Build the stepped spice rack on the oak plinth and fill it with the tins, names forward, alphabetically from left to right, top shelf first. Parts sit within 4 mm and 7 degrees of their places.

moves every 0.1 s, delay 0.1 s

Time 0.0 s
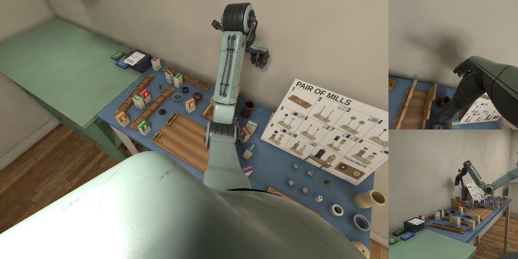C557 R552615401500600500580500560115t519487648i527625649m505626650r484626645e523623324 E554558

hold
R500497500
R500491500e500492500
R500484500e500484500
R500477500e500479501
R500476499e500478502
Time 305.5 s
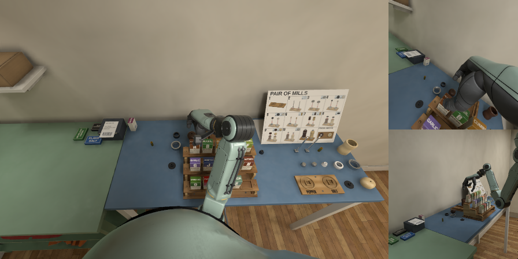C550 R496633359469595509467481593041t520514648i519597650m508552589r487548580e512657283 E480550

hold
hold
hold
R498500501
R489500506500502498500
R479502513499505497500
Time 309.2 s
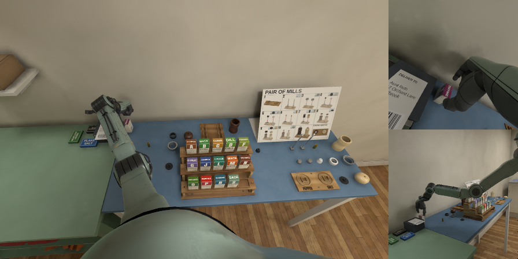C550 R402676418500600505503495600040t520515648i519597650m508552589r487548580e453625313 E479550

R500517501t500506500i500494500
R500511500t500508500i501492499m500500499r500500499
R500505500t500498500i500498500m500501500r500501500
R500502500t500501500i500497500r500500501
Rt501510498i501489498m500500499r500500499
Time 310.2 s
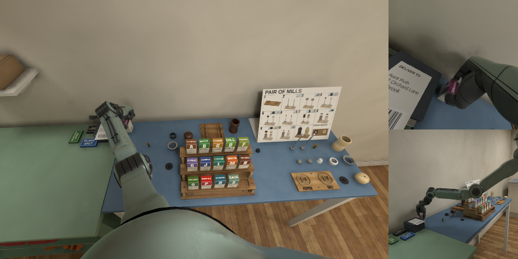C550 R402683418500600506503494600023t520526648i520584650m508553584r487549575e453625313 E479550

R500497499t502521495i503479495m500500496r500501497
R502489496500498500500t501518496i502483496m500500496r500501497
R504481492499496500500t501515497i502485497r500501497
R508479486499493500500t501513497i502486497m500501497r500501497
R510480481499489500500t501512498i502487498r500501497
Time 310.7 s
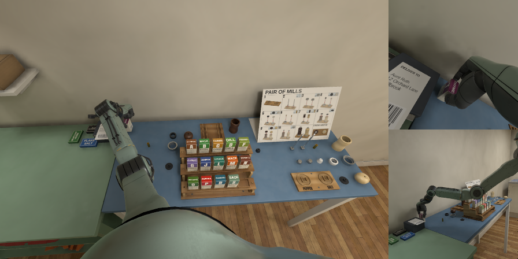C550 R403677416500600505499495600024t519526648i520584650m508553578r487550570e456630310 E479550

R513483477499487500500i502488498m500501498r500501498
R517484474499487500500r500501499
R519485471499486500500t501511498
R524486468499485500500i501490498
R529489465499485500500t501510499
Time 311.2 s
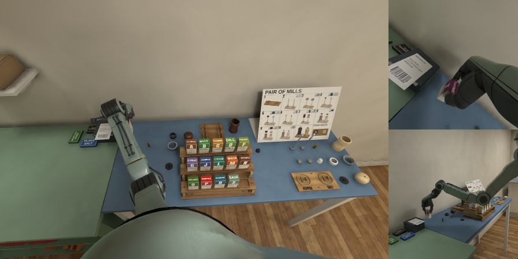C550 R412668402499600505474495596025t519525648i520584650m508554576r487551568e467644300 E479550

R532493463499484500500i501491498
R534497464499484500500
R536503467499484500500t501510498
R538508469499483499500t501509498
R538513472499483499500
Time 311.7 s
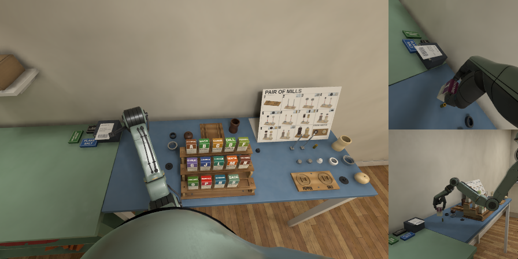C550 R430666382497600505446494584025t520525649i520585650m508554576r487551568e482655287 E479550

R536517476499483500500t500511498i501490498
R532521480499483501500t501514498i502487498
R528523485499484500500t501515497i502486497
R521524490499487500500
R513524494499492500500t501512498i502488498
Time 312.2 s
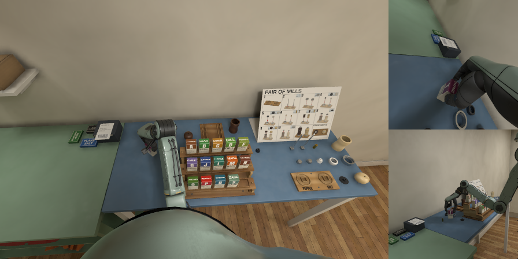C550 R448677371496600504423494563024t520526649i520584650m508554576r487551568e492660278 E479550

R506518498t500511498i501489498
R502509500i501490498
R500503500t500509498i501490498
hold
Ri501491498
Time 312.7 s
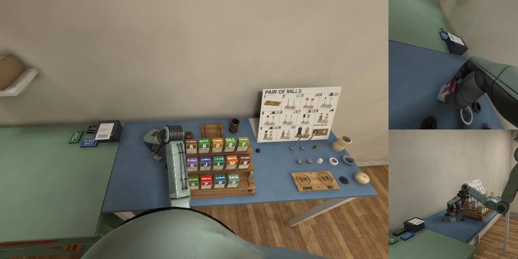C550 R450683370496600503420495560025t519525648i520584650m508554576r487551568e493660276 E479550

Rt501510498i501490498
R500500500500499500500i501491498
Rt500504500i500496500
Rt500499500i500501500
hold
Rt500499500i500501500
Rt500499500
Rt500498500i500502500
Rt500497500i500503500
Ri500503500m500500501r500499501
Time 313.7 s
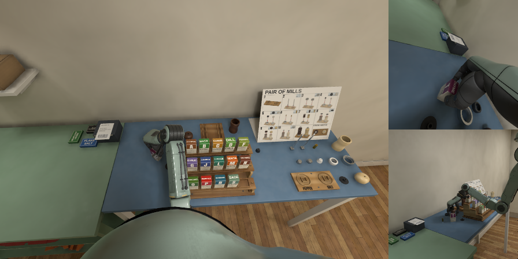C550 R450683370496600503419495559030t519522648i519588650m508554576r487551568e493660276 E479550

Rt500499500i500503500m500499506r500498506
Rm500500507r500497508
Rt500501500m500500507r500498508
R500499500m500500507r500499506
Rm500499506r500500504
Rm500499505
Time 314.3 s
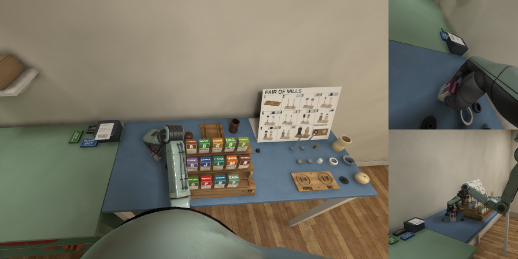C550 R450683370496600503419495559032t519521648i519591650m508553585r487548577e493660276 E479550

R500499500m500500502
R500497500m500500501
R500487500
R500475500500501500500
R500474500500505500500
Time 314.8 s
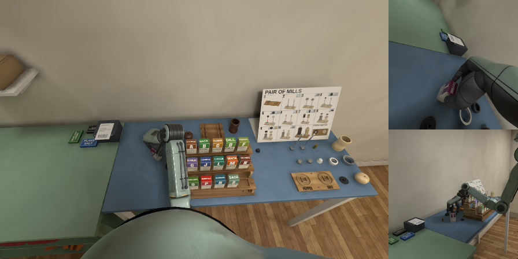C550 R450679370496600503419495559031t519522648i519591650m508552589r487548579e492660278 E479550

R500480499501510501500
R500487499501514501500
R500492499501517501500
R500496500501518501500
R500498500501517501500
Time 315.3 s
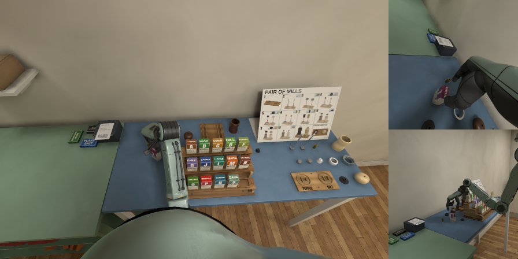C550 R450670370495600506436492577031t519522648i519591650m508552589r487548579e491661274 E479550

R499498500502517501500
R500499499502518501500
R500500499501518500500
R499499500502517500500
R499500500502517500500
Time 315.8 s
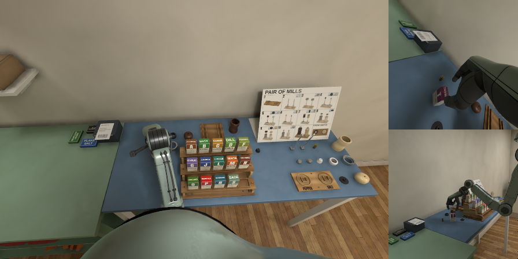C550 R450670370496599510466489593031t519522648i519591650m508552589r487548579e490662269 E479550

R500500499501517500500
R499498499502517500500
R499498500502518500500
R499499500501518500500
R499499500501517499500
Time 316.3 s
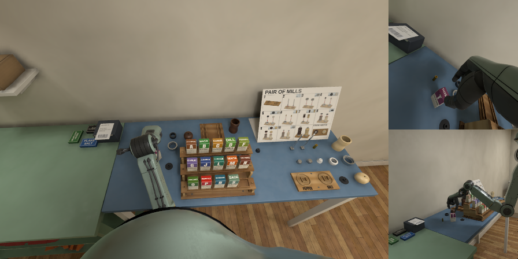C550 R450669370499599514500486599031t519522648i519591650m508552589r487548579e487662267 E479550

R499498500501517499500
R499499499502517499500
R499499499502517499500
R499499500501518499500
R499500501501518499500
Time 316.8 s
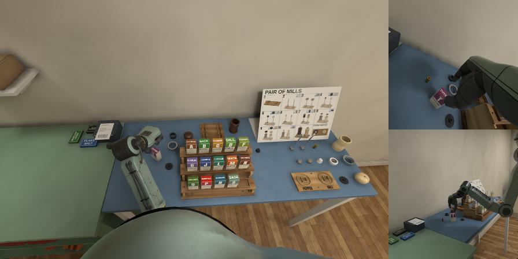C550 R450668370505599516532483593031t519522648i519591650m508552589r487548579e481661270 E479550

R499502500501517499500
R500503500500515499500
R500506500500513499500
R500511500500508500500
R499516500500503500500
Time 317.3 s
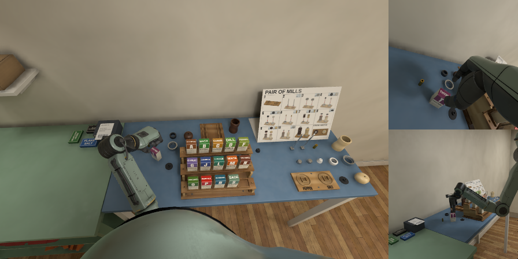C550 R450671370511598515557481580031t519522648i519591650m508552589r487548579e476659273 E479550

R500512500
hold
hold
hold
R500508500500498500500t500501500i500498500
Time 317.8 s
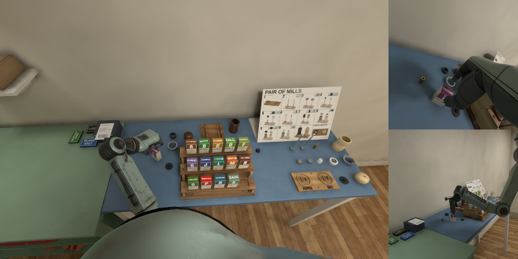C550 R450675370511598515558481579031t519522648i519591650m508552589r487548579e477659272 E479550

R501515500500496500500t500504500i500495500
R501518499t500508500i500491500
R500517499t500510500i501490500
R500512500t500510500i500494500
R500506501t500503500i500494500
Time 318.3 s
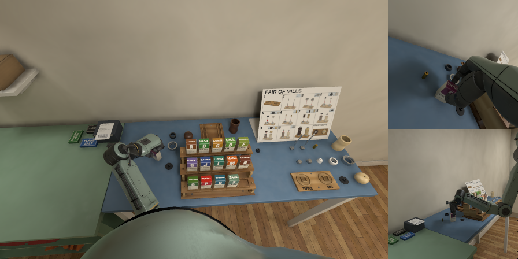C550 R450683370511598516556481581016t519532649i520581650m508552589r487548579e480661269 E479550

R500502500t500503500i500496500
Rt500504499i501493498
Rt502515496i503484495m500500497r500501497
Rt502522493i503478493m500500496r500500496
Rt502520494i503482494
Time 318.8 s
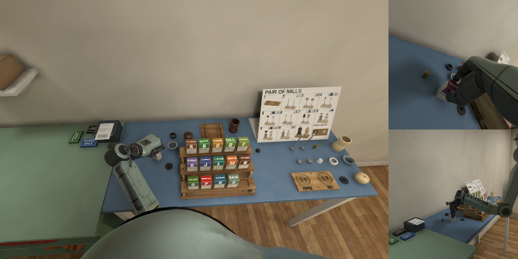C550 R450683370511598516556481581013t519533648i521577650m508552588r487549578e480661269 E479550

Ri503481494m500500496r500500497
R500499500t502518495i503482495m500500496r500500497
R500498500t502517495m500500496r500500497
R500495500i503484495m500500496r500501497
R500494500t502515496i502485496m500500496r500501497
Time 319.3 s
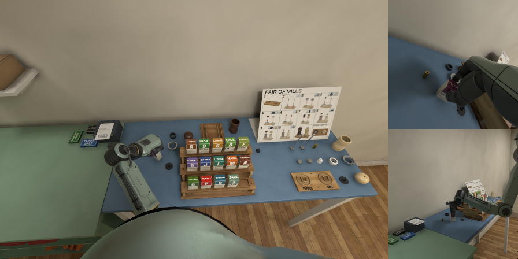C550 R450683370511598516556481581012t519534648i521577650m508553581r487549572e480661269 E479550

R500496500t502514496i502486496r500501497
R500498500i501487497m500501497r500501497
Rt501513497
Rt501512497i501488497m500501498r500501498
Rt501511498i501489497r500501499
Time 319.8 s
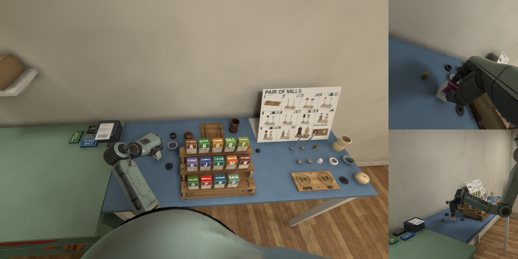C550 R450681370511598516556481581013t520533648i520577650m508554576r487551568e479661269 E479550

R500496500t501510498i501490497e500496500
R500490500t501509498i501491498e500490500
R500483500t501508498i501493498e500484500
R500478500e500480500
R500473500e499478501
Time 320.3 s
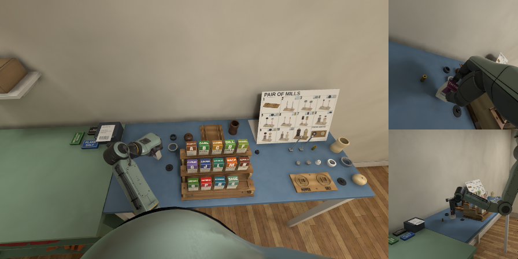C550 R450681370511598516556481581014t519533648i521578650m508554576r487551567e479661269 E479550

R500476500t501510498i501492498e500479500
R500480500t501512497i501490497e500480500
R500481499t502513497i502489497e500480499
R500479500e500480500
R500480500t502514497i502488497e500480500
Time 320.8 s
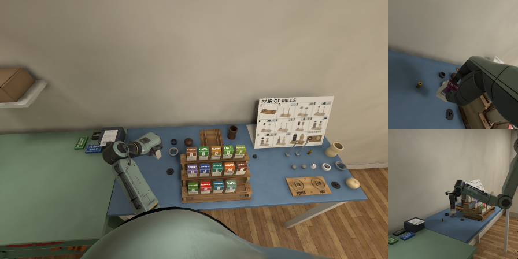C550 R450680370511598516556481581013t520533648i521577650m508554576r487551567e479660270 E479550

R500480500e500480500
R500481500e501480499
R500480500t501512497e500480499
R500480500e500480499
R500484500t501510497i501490497e501481498
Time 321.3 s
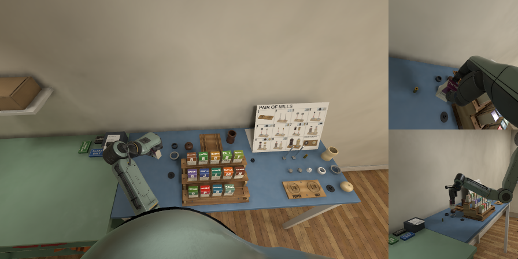C550 R450680370511598516556481581013t520534649i521578650m508554576r487551567e479660270 E479550

R500491500e502486498
Ri501491498
Rt502514497i502488497
Rt502517496i502485496
hold
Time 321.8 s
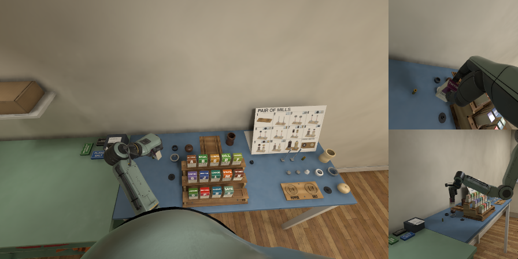C550 R450682370511598516556481581013t520534648i521578650m508554576r487551567e480661269 E479550

Rt501516496
R503493500500499500500t501514496i502486496
R510480500500497500500t501513497i502487497
R520470499499495500500t501512497
R533467498499492501500i502488497
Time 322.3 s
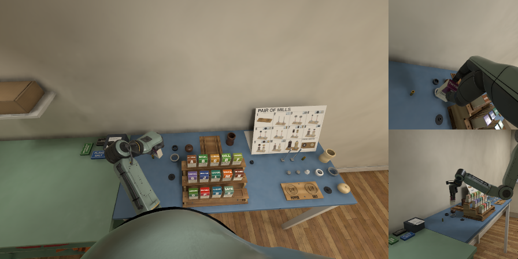C550 R455674370510598516552482583013t520534648i520578650m508554576r487551567e481661269 E479550

R543469496499490501500t501511497
R548473494499490501500t501510498i501490498
R548476492499491500500t501509498
R548479491499492500500i501491498
R549482489499493500500t501508498i501492498
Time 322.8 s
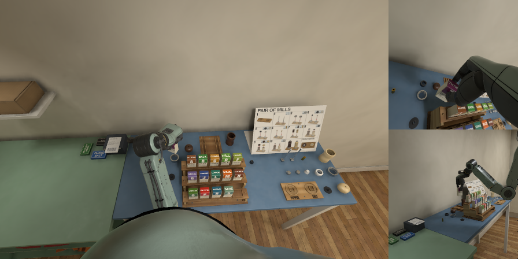C550 R480659367505599515536484592014t520533649i520578650m508554576r487551567e491663266 E479550

R550485487499493500500t501507498i501494498
R549487486499493499500t501506499
R547491484499494499500m500500501r500500501
R544494484500494500500t501510498i501491498
R542496483500495500500t501515496i502487497
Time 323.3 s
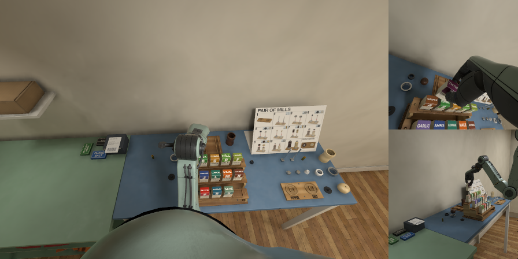C550 R507653359503599515523485596014t520533649i521578650m508554576r487551568e499664262 E479550

R541498482500495499500
R540500482500495499500r500500499
R539502481500495500500t501512497i502488497m500500499
R538505480500494500500t501511497i502489497
R537508478501494499500t500510498
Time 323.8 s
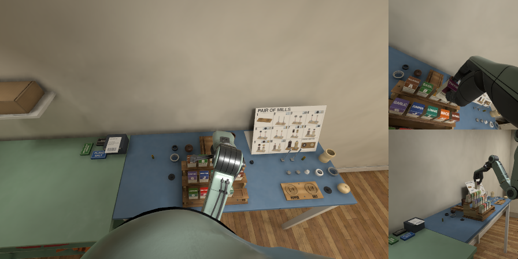C550 R527653350501599515514485598013t520534648i521578650m508554576r487551567e503664258 E479550

R537510477501495499500i501490498
R536514476500494499500t501510498
R535517476500493500500
R534523476501493500500t501508498i501491498
R532530475501493499500t501507498i501493498
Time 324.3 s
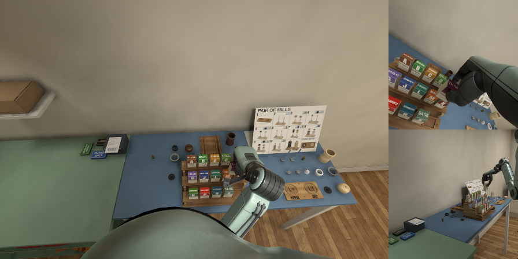C550 R549663335499598518500482598013t520533649i521578650m508554576r487551567e504665251 E479550

R525538478501495499500t501505499i501495499m500500501r500500501
R515545486500497500500t501505499m500500503r500500502
R506551493t501507499i501494499
R502553498500500499500t501508498
R500546500
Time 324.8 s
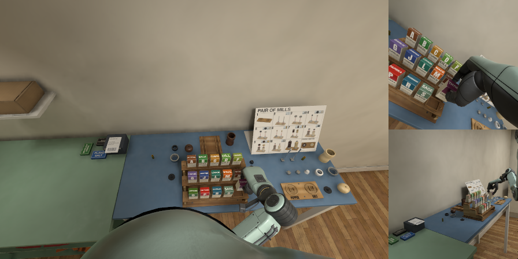C550 R557688329498598519494481598014t520533649i521578651m508554578r486551569e497665244 E479550

R499534500t500506499
R499520500t500505499i500494498r500499501
R500508500m500500501
R500501500t501505499i500496499r500499501
Rt501508499i501494499
